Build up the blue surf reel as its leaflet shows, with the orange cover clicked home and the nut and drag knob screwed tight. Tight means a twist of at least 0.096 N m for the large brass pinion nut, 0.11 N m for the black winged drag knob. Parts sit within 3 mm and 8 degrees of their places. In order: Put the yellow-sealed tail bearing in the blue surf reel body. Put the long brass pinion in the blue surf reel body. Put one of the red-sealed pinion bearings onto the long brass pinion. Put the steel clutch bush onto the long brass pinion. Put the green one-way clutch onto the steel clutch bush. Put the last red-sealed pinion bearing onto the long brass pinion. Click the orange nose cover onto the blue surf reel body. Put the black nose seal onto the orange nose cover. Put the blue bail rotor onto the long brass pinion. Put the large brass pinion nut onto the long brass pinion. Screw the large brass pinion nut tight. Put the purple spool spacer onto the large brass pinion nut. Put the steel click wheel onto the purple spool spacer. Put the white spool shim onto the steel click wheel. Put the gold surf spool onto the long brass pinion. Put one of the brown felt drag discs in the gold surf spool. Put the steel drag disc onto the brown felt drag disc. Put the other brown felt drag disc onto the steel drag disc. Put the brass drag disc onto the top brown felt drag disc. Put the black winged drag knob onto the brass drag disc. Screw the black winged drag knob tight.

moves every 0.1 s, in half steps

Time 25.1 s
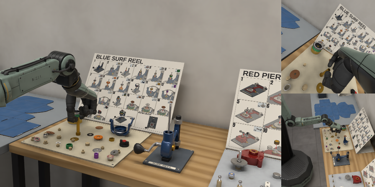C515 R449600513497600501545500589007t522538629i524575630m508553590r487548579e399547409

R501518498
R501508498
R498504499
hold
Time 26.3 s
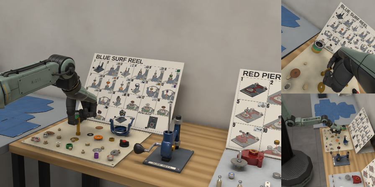C515 R449602513497600501545500589001t522541629i525569630m508553589r487548579e399547408

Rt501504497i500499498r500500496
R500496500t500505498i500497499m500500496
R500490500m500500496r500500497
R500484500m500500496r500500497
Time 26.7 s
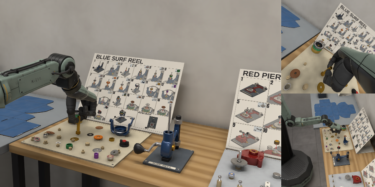C515 R449601513497600501545500589000t522544628i524569630m508553585r487549575e399547408

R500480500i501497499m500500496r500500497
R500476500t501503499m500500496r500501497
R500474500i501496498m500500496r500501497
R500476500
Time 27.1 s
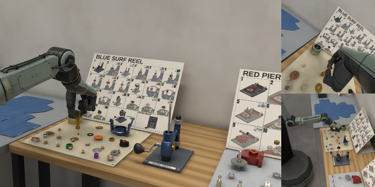C515 R449595513498600501545500589000t522544628i525569630m508553579r487550571e399547408

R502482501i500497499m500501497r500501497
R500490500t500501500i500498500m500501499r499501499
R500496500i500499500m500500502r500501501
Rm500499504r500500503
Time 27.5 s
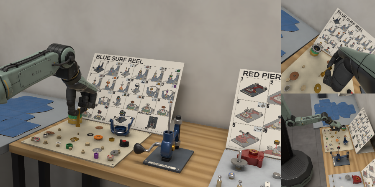C515 R449593513497600501545500589000t522543628i524569631m508553578r486551570e399547409

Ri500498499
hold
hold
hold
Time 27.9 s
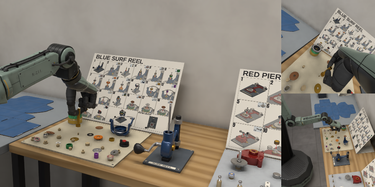C515 R449593513497600501545500589000t522543628i524569631m508553581r487550572e399547409

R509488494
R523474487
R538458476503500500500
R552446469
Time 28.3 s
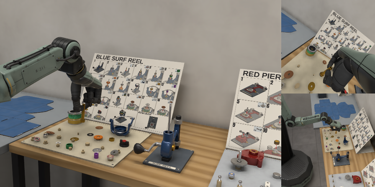C515 R454588510498600502545499589000t522543628i524569631m508553581r487550572e401547408

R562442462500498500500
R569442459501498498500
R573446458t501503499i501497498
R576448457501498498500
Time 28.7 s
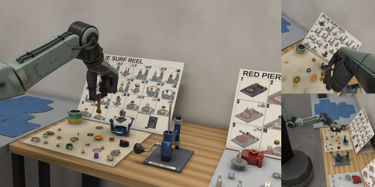C515 R469575501498600504544497590000t522543628i524569631m508553581r487550572e406546409

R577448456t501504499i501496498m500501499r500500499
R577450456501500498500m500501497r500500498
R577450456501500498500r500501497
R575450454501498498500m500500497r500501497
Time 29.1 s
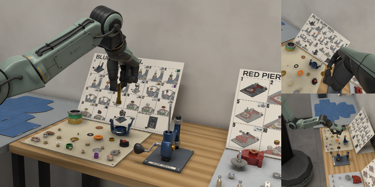C515 R489562490500600506543495590000t523544629i525569630m508554578r487551569e416543411

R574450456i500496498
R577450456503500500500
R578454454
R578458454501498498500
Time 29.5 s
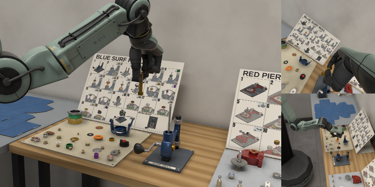C515 R506552481500600508542493591000t523544629i524569630m508553577r487551568e429538411

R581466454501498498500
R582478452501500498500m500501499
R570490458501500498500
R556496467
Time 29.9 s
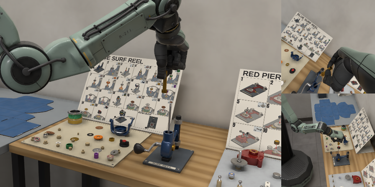C515 R521548472500600509541492591000t523544629i524569630m508554576r487551568e442532409

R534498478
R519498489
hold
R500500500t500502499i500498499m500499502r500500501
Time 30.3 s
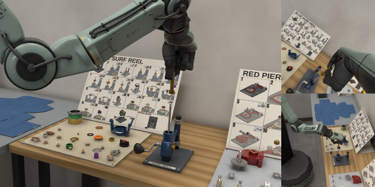C515 R527547469501600509541491591000t523544629i524569630m508554576r487551568e445530408

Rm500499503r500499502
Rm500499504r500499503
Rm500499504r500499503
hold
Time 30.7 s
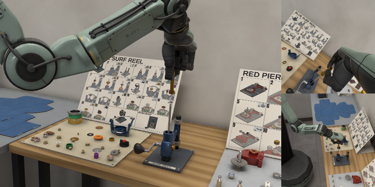C515 R527548469501600509541491591000t523543629i524569630m508553581r487550571e445530408

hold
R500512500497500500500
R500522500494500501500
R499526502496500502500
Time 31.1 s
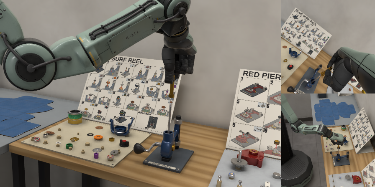C515 R526550469501600507541494591000t523543629i524569630m508552581r487550572e444530409

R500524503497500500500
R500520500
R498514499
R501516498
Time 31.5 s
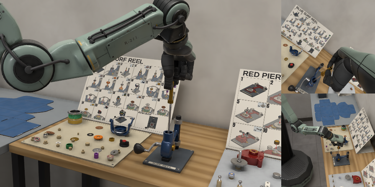C515 R526555469500600506541495591000t523543629i524569630m508552581r487550572e443531409

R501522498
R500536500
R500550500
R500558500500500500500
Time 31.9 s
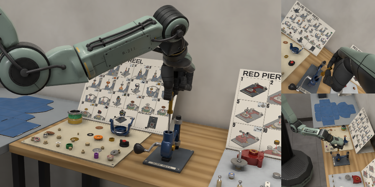C515 R527564469500600506541495591000t523543629i524569630m508552581r487550572e441532408

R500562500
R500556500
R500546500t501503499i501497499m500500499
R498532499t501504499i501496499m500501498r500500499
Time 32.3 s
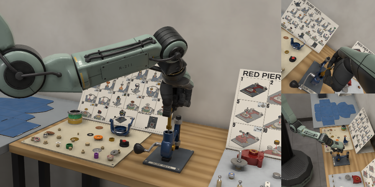C515 R527575469500600505541495591000t523543629i524569630m508552581r487550572e439534407

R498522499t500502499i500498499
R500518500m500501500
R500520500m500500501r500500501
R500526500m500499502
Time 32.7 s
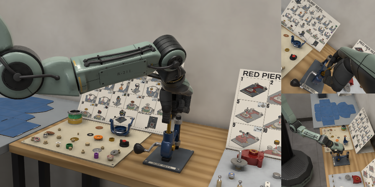C515 R527580469500600506541495591000t523543629i524569630m508553580r487550571e438534407

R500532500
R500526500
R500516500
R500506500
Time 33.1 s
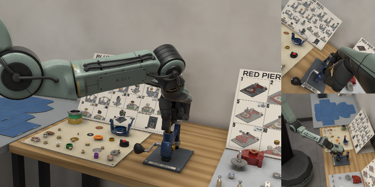C515 R527586469500600506541495591000t523543629i524569630m508552581r487550572e438534407

R500502500
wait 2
Rr500500501
Rt500501500i500499500r500500501
Rt500499500i500501500r500500499
Rr500500499
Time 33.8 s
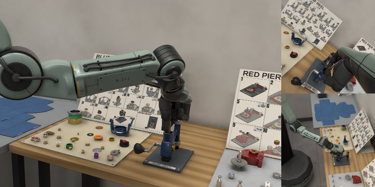C515 R527586469500600506541495591000t522543629i524570631m508552581r487550573e438534407

Rt500499500i500501500
Rt500499500i500501500
Rt500496500i499503500
Rt500497500
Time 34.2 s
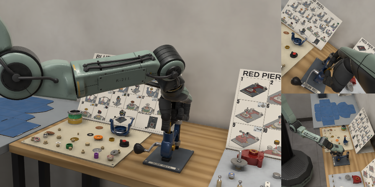C515 R527586469500600506541495591002t522541629i524572631m508552582r487550572e438534407

Rm500500502r500499503
Ri500501500m500500505r500499505
R500498500m500500506r500499506
R500482500m500500505
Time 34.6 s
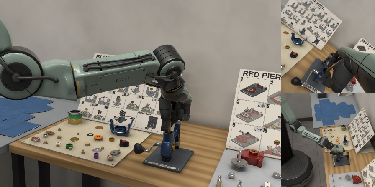C515 R527586469500600506541495591005t522539629i524574631m508552585r487549576e438534407

R500462500r500500503
R500434500m500500502
R497412500
R483406499499506502500
